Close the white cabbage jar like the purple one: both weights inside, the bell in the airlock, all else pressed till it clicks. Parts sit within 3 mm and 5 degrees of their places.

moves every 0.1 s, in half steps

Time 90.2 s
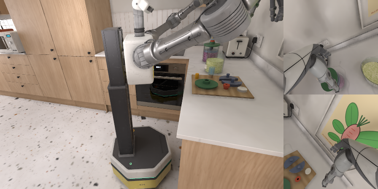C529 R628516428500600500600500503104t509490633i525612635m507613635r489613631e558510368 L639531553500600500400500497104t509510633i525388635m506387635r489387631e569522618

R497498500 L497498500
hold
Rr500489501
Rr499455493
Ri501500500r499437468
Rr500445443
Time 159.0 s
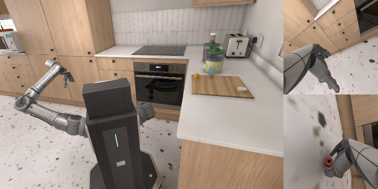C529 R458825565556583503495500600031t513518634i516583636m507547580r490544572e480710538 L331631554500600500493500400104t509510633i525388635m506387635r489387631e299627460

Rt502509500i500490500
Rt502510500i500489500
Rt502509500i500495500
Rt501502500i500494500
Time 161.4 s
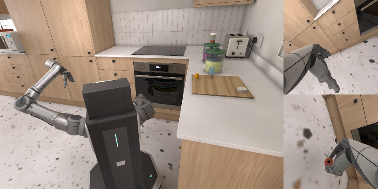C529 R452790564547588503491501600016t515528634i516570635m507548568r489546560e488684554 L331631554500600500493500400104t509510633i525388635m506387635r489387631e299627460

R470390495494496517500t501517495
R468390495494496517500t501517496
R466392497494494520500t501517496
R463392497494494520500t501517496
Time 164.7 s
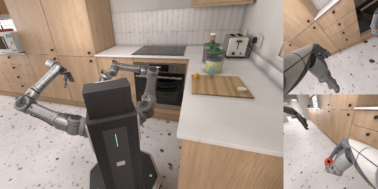C529 R394645558448582475457500590016t515528634i516570635m507548568r489546560e517617552 L331631554500600500493500400104t509510633i525388635m506387635r489387631e299627460

Rt500517495
Rt500517496
Rt500517496
Rt500517496
Rt500517495
Rt500517495
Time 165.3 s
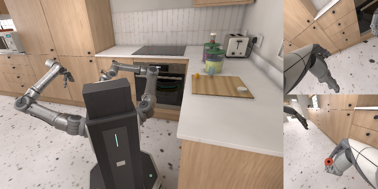C529 R394646558448582475457500590016t515528634i516570635m507548568r489546560e517617552 L331631554500600500493500400104t509510633i525388635m506387635r489387631e299627460

Rt500517495
R503498497t500517496
Rt500517496
Rt500517496
Rt500517495
Rt500517495
Rt500517495
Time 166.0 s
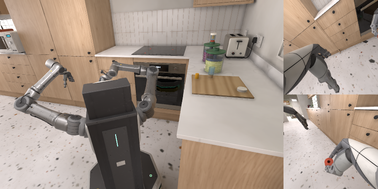C529 R394646558448582475457500590015t515528634i516570635m507548568r489546560e517617552 L331631554500600500493500400104t509510633i525388635m506387635r489387631e299627460

R501494499t500517496 L501494499
R501488499t500517496e499494501 L501486499e500492503
R501480499t500517496e500486503 L503478497e500482503
R503472497t500517495e500478503 L504472499e500474503
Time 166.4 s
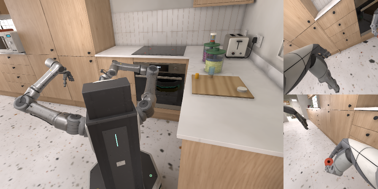C529 R394643558448582475457500590016t515528634i516570635m507548568r489546560e517615552 L331628554500600500493500400104t509510633i525388635m506387635r489387631e299625460

R503468497t500517495e499472501 L503468500e500470503
R503462500t500517495e499466501 L501462499e501466504
R503456500t499517496e499462501 L501454499e501462504
R501450499t499517496e499458501 L501450499e503458506
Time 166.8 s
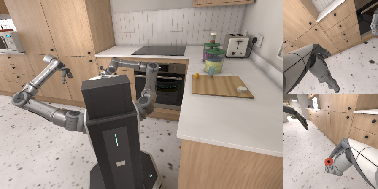C529 R394636558448582475457500590015t515528634i516570635m507548568r489546560e517608552 L331621554500600500493500400104t509510633i525388635m506387635r489387631e299618460

R501446499t499517496e497456500 L501446499e503456506
R501450499t499517495e497458500 L503450497e503458506
R501456499t499517495e499464501 L504454499e503460506
R503462500t499517495e500466503 L503462500e501464504
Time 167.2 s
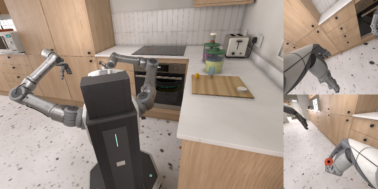C529 R394626558448582475457500590016t515528634i516570635m507548568r489546560e517599552 L331611554500600500493500400104t509510633i525388635m506387635r489387631e299608461

R503458500t499517495e499464501 L503458500e501462504
R501458499t499517495e499464501 L501458499e501462504
R503458497t499517496e499464501 L503458497e501464504
R503462497t499517496e500466503 L503462497e500464503
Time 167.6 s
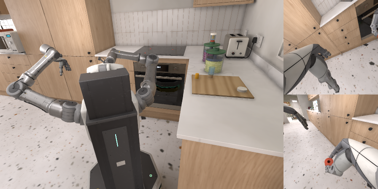C529 R394617558448582475457500590015t515528634i516570635m507548568r489546560e517590552 L331602554500600500493500400104t509510633i525388635m506387635r489387631e299600461

R501458499t499517496e499462501 L501458499e501462504
R501460499t499517495e499464501 L501460499e501462504
R501460499t499517495e499466501 L503460500e501464504
R501462499t499517495e499466501 L504460499e500464506
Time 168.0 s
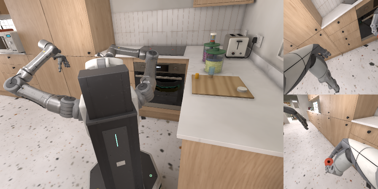C529 R394609558448582475457500590016t515528634i516570635m507548568r489546560e517582552 L331594554500600500493500400104t509510633i525388635m506387635r489387631e299592461

R501458499t499517495e499464501 L503458497e500462506
R503458497t499517496e500464503 L503458497e501462504
R504458499t499517496e500464503 L501456499e501462504
R503458500t499517496e500462503 L503456500e501460504
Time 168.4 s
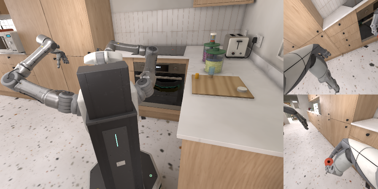C529 R394601558448582475457500590016t515528634i516570635m507548568r489546560e517574552 L331586554500600500493500400104t509510633i525388635m506387635r489387631e299584461

R501454499t499517495e499460501 L501454499e501458504
R503458497t499517495e499462501 L503458497e500460503
R503456497t499517495e499460501 L503454497e501460504
R503456500t499517495e499460501 L503454500e500460506
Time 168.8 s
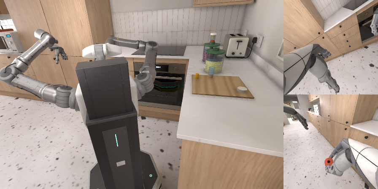C529 R394592558448582475457500590016t515528634i516570635m507548568r489546560e517565552 L331577554500600500493500400104t509510633i525388635m506387635r489387631e299575460

R503452500t499517495e499458501 L503452500e503456506
R501454499t499517495e499462501 L503456497e501458504
R503460497t499517496e499464501 L503460497e500462503
R503458497t499517496e499464501 L501458499e500462506
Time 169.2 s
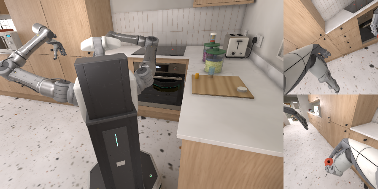C529 R394583558448582475457500590015t515528634i516570635m507548568r489546560e517556552 L331568554500600500493500400104t509510633i525388635m506387635r489387631e299566460

R501458499t499517496e499462501 L501456499e500462506
R501456499t499517495e499462501 L504454499e501460507
R503458497t499517495e499462501 L504458499e501460504
R504456499t499517495e499462501 L503456497e501460504
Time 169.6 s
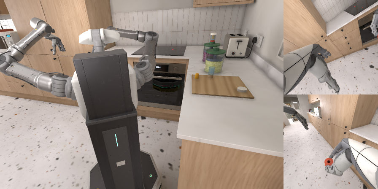C529 R394574558448582475457500590016t515528634i516570635m507548568r489546560e517547552 L331559554500600500493500400104t509510633i525388635m506387635r489387631e299557461

R503458500t499517495e499464501 L503458497e501462504
R501460499t499517495e497466503 L501460499e501464504
R503458497t499517496e497466503 L501458499e501462507
R503458497t499517496e499462501 L501456499e500460506
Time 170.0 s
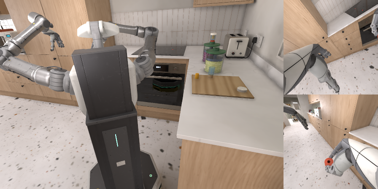C529 R394566558448582475457500590015t515528634i516570635m507548568r489546560e517539552 L331551554500600500493500400104t509510633i525388635m506387635r489387631e299549460

R503458497t498517496e499460501 L504456499e501460504
R503458497t499517495e499462501 L504458499e501460504
R503456500t498517495e499464501 L503456497e500462506
R503456500t498517495e499464501 L503456497e500462506
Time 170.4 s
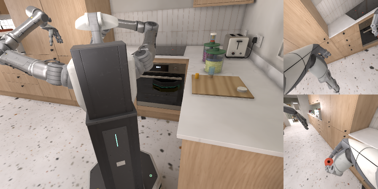C529 R394557558448582475457500590016t515528634i516570635m507548568r489546560e517530552 L331542554500600500493500400104t509510633i525388635m506387635r489387631e299540460

R501458499t498517495e499464501 L504458499e500462506
R503460497t498517495e499464501 L504460499e501462504
R503462497t498517495e499466501 L503462497e501464504
R503468497t498517495e500470503 L503466497e500468503
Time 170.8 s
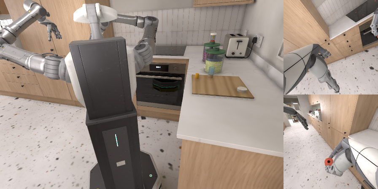C529 R394549558448582475457500590016t515528634i516570635m507548568r489546560e517522552 L331534554500600500493500400104t509510633i525388635m506387635r489387631e299532460

R503476497t498517496e499474504 L501474499e499472501
R503482500t498517496e499484504 L501482499e500480503
R503490500t498517495e499492501 L501490499
Rt498517495e499502501 L504494499
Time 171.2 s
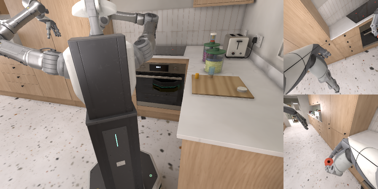C529 R394546558448582475457500590016t515528634i516570635m507548568r489546560e517517552 L331531554500600500493500400104t509510633i525388635m506387635r489387631e299527460

Rt498517495
R503496497t498517495
Rt498517495 L503496497
Rt498517495
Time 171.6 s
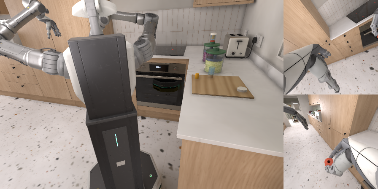C529 R394546558448582475457500590016t515528633i516570635m507548568r489546560e517518552 L331531554500600500493500400104t509510633i525388635m506387635r489387631e299527460

Rt498517496 B500500499
Rt498517496 B502500495
Rt498517496 B504501489
Rt498517495 B506501483
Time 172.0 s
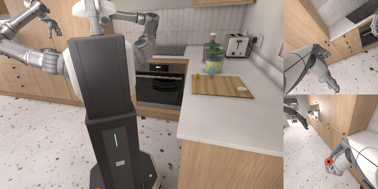C529 R396545560448582477458500591016t515528634i516570635m507548568r489546560e519517552 L333531557500600500491500400104t509510633i525388635m506387635r489387631e299527463

Rt498517495 B508501477
Rt498517495 B510502471
Rt498517495 B512502465
Rt498517495 B514502459
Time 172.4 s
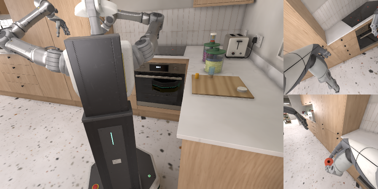C529 R406546569446582481467500594016t515528634i516570635m507548568r489546560e527518549 L343531571500600500482500402104t509510633i525388635m506387635r489387631e301527479

Rt498517495 B516502453
Rt498517495 B518503448
Rt498517495 B520503443
Rt498517496 B521503439
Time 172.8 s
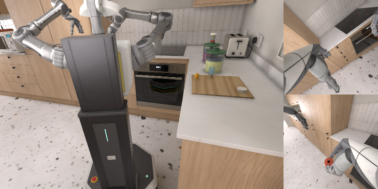C529 R426546581444582490482500598015t515528633i516570635m507548568r489546560e542518544 L364531594500600500467500406104t509510633i525388635m506387635r489387631e308527507

Rt498517496 B523503434
Rt498517496 B524503430
Rt498517495 B525503426
Rt498517495 B526503423
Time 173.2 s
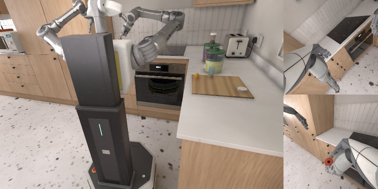C529 R455546592443582502503500600016t515528634i516570635m507548568r489546560e560518532 L397531617500600500448500415104t509510633i525388635m506387635r489387631e323527543

Rt497517495 B528503420
Rt497517495 B529503417
Rt497517495 B529503415
Rt497517495 B530503414
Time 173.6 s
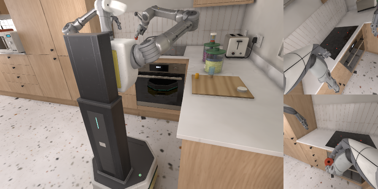C529 R491546598445582515527500596016t515528634i516570635m507548568r489546560e578518514 L441531636500600500429500430104t509510633i525388635m506387635r489387631e351527581

Rt497517495 B530503413
Rt497517495 B530503412
Rt497517495 B530503411
Rt497517495 B531504411
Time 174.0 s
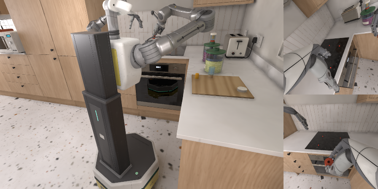C529 R530545593451582529551500586016t515528633i516570635m507548568r489546560e592517490 L491531643500600500413500450104t509510633i525388635m506387635r489387631e390527614

Rt497517495 B531504412
Rt497517496 B530503412
Rt497517496 B529503414
Rt497517495 B529503416
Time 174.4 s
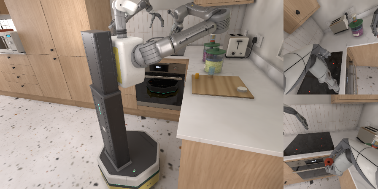C529 R565546580460582541571500571016t515528634i516570635m507548568r489546560e600518464 L541531638500600500403500474104t509510633i525388635m506387635r489387631e435527635

Rt497517495 B529503418
Rt497517495 B527503421
Rt497517495 B526503425
Rt497517495 B525503428
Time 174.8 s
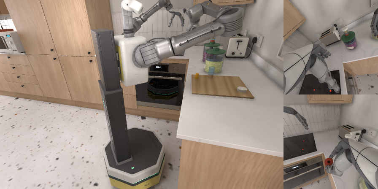C529 R593546560470582549585500553016t515528634i516570635m507548568r489546560e601517439 L582531622500600500400500496104t509510633i525388635m506387635r489387631e480527643

Rt497517495 B524503431
Rt497517495 B522503435
Rt497517495 B520503441
Rt497517495 B519503445
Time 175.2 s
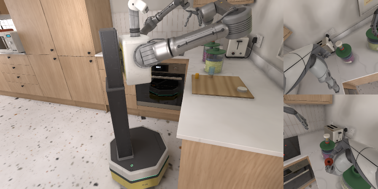C529 R612546540479582553593500536016t515528633i516570635m507548568r489546560e597517419 L613531603500600500401500515104t509510633i525388635m506387635r489387631e517527643

Rt497517496 B517502450
Rt497517496 B515502456
Rt497517495 B513502462
Rt497517495 B512502467
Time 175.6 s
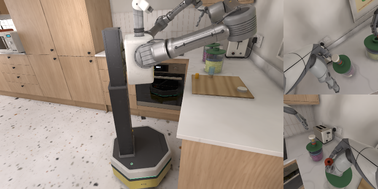C529 R623546524486582556597500524016t515528634i516570635m507548568r489546560e592517406 L631531587500600500404500527104t509510633i525388635m506387635r489387631e543527638

Rt497517495 B510501472
Rt497517495 B507501479
Rt497517495 B505501485
Rt497517495 B503501491
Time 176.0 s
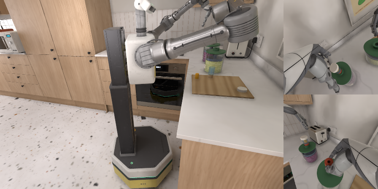C529 R627546517489582556598500519016t515528633i516570635m507548568r489546560e590517399 L639531579500600500405500533104t509510633i525388635m506387635r489387631e556527634

Rt496517495
Rt496517495
Rt496517495
Rt496517495
Rt496517495
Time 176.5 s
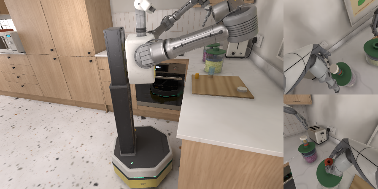C529 R627545517490582556598500519016t515528633i516570635m507548568r489546560e589517399 L639530579500600500406500533104t509510633i525388635m506387635r489387631e557527634

Rt496517495
Rt496517495
Rt496517495
Rt496517496i503483495
Rt496517496
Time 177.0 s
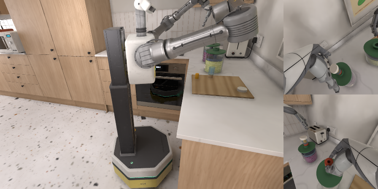C529 R627546517490582556598500519016t515528634i517570635m507548568r489546560e589517399 L639531579500600500406500533104t509510633i525388635m506387635r489387631e557527634

Rt496517495
R499498499t496517495i502484495
R500500500t496518495
R504512501t496517495
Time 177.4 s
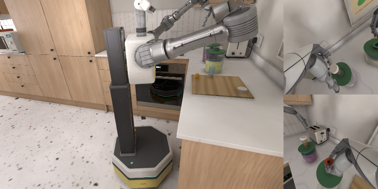C529 R628546517490582556598500519016t515528634i517570635m507548568r489546560e589518399 L639531579500600500406500533104t509510633i525388635m506387635r489387631e557527634

R507528502501500499500t496517495
R507536502t496517495
R504534501t496517495
R501524501t496517495
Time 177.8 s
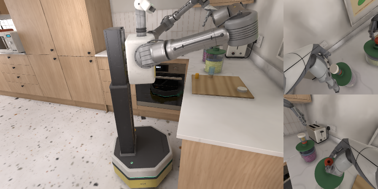C529 R629553518490582557598499519016t515527634i517570635m507548568r489546560e591521399 L640531579500600500406500533104t509510633i525388635m506387635r489387631e557527634

R499514499t496517495
R497506497t496517495
Rt496517495
Rt496517495
Rt496517495
Rt496517495
Rt496517495
Rt496517495
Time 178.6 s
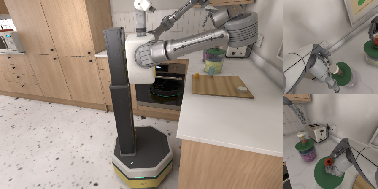C529 R630555518490582557598499519016t515527633i517570635m507548568r489546560e591522399 L640531579500600500406500533104t509510633i525388635m506387635r489387631e557527634

Rt496517495
Rt496517495
Rt496517495
Rt496517495
R499502499t496517496
R499504499t496517496
R499508499t496517495
R499510499t496518495
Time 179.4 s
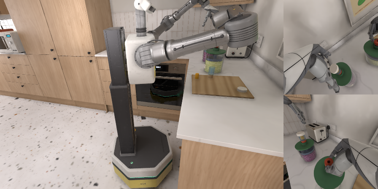C529 R630556518490582557598499519016t515527634i517570635m507548568r489546560e591523399 L640531579500600500406500533104t509510633i525388635m506387635r489387631e557527634

R499512499t496517495
R496514499t496517495
R496514499t496517496
R499512499t496517495
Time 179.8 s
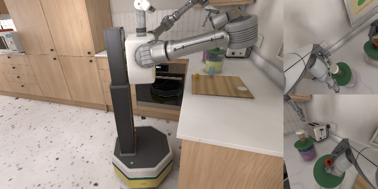C529 R630559518490582557598499519016t515527634i517570635m507548568r489546560e592524399 L639531579500600500406500533104t509510633i525388635m506387635r489387631e557527634

Rt496517495
R497500497t496518495
Rt496518495
Rt496517495
Rt497515496i502486496
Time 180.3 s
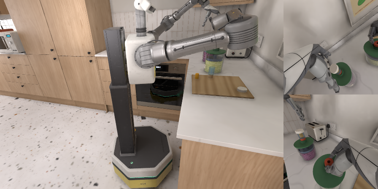C529 R630560518490582557598499519016t515527633i517570635m507548568r489546560e592525399 L639531579500600500406500533104t509510633i525388635m506387635r489387631e557527634

Rt499506499i501494499
Rt500499500i500501500
hold
R499496499t500499500
R499490499i500501500
R496484499t500498500i500502500
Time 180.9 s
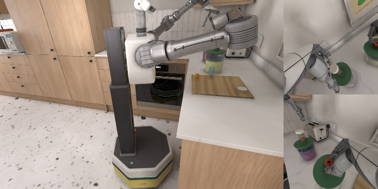C529 R630559518490582557598499519019t514525634i517572635m507548568r489546560e592524399 L640531579500600500406500533104t509510633i525388635m506387635r489387631e557527634

R496480499496502499500t499494500i500507500m500499502r500499502
R496478499490502498500i500507500m500499506r500499506
R496482501480504497500t500497500r500497507
R496486504472506494500m500500507r500498507
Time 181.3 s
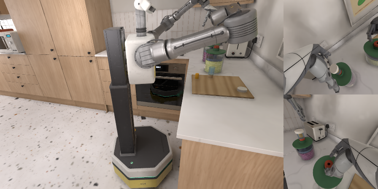C529 R630555518492587548599499516027t514520634i517579635m507547573r489544567e592519403 L639531578500600500406500533104t509510633i525388635m506387635r489387631e557527634

R497490506466508494500m500500506r500499505
R496490507465508495500i500501500m500500506
R496490504462508495500r500500502
R496490504462508495500
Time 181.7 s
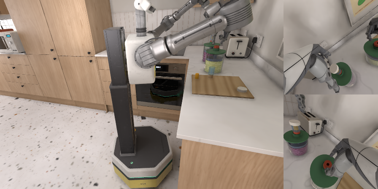C529 R630554519498597525599500511027t514520634i517580635m507547580r489543571e592509415 L640531579500600500406500533104t509510633i525388635m506387635r489387631e557527634

R496490504466506497500
R496492504472506497500
R497494503477506497500
R496496501482504498500
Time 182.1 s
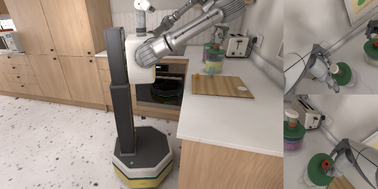C529 R629553519500600506600500507027t514520634i517581635m507547580r489543571e591502427 L639531579500600500406500533104t509510633i525388635m506387635r489387631e557527634

R496496501487502498500
R497498500492502500500
hold
hold
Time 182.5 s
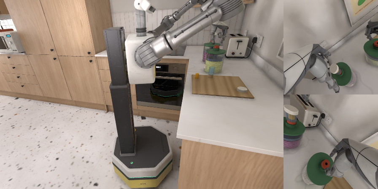C529 R629553519500600500600500506027t514520634i517581635m507547580r489543571e590500431 L640531579500600500406500533104t509510633i525388635m506387635r489387631e557527634

hold
Rt500498501i500503501m500500503
Rt498490502i502513502m499503519
Rt496479501i505522501m498518541
Rt496474499i508526499m499553550
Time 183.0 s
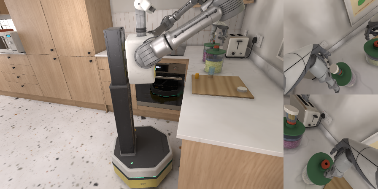C529 R629553519500600500600500506054t511506635i520598637m505555611r489543571e590500431 L639531579500600500406500533104t509510633i525388635m506387635r489387631e557527634

Rt497479498i507519498m501556536
Rm502544513
Rm501522501
hold
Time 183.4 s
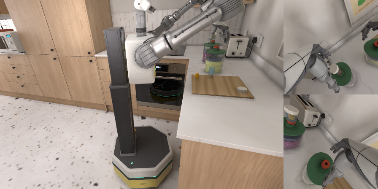C529 R629553519500600500600500506104t509490633i525612635m507610636r489543571e590500431 L639531579500600500406500533104t509510633i525388635m506387635r489387631e557527634

Rt500501501i500499501m500503500
R492502497
R483508497
R462508495
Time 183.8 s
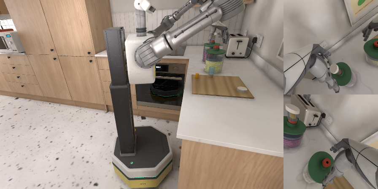C529 R627554519500600500600500506103t509492634i525609636m507611635r489543571e590500431 L640531579500600500406500533104t509510633i525388635m506387635r489387631e557527634

R439502492
R431498492e487480496
R441502493
R462510495
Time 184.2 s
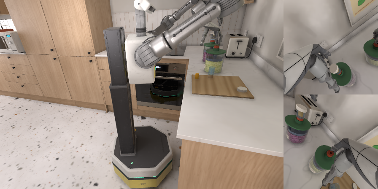C529 R615555518500600500600500506102t509492634i525609636m507611635r489543571e588496429 L639530579500600500406500533104t509510633i525388635m506387635r489387631e557527634

R484520498
R497526497
R499528499
R497536497
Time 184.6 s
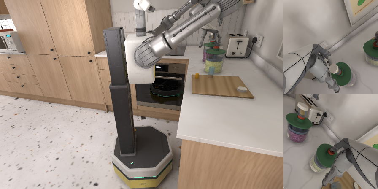C529 R614558518503600501600497506103t509492634i525610636m506612633r489543571e588497430 L639530578500600500406500533104t509510633i525388635m506387635r489387631e557527634

R500544497
R503542497m501497503
R504540496
Rm501496505
